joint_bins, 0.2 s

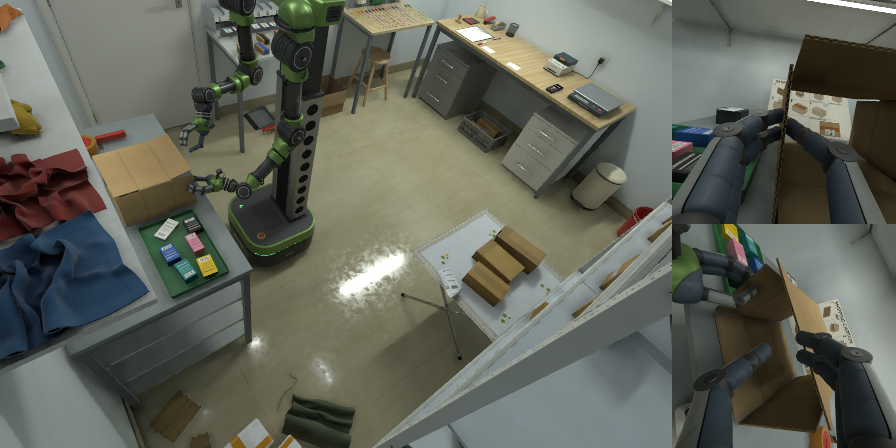R joints -27 -18 121 21 -72 6, 456 33 196, 78 54 -32, 48 -18 86, 26, tips 0 -22 145, 12 21 147, -12 21 147. L joints 7 -10 63 131 -68 -61, 520 186 119, 95 4 31, 3 -100 5, 0, tips 0 7 144, 12 -7 146, -12 -7 147. Torso joints 715. Base. Camera 809 1331 1333, -46 -43 -77, -81 57 16

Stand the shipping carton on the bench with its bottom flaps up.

150 122 118 171 135 98 53 128 128 128 128 128 128 128 128 128 128 128 128 128 128 128 0 128 128 128 128 128 128 128 128 128 128 128 128 128
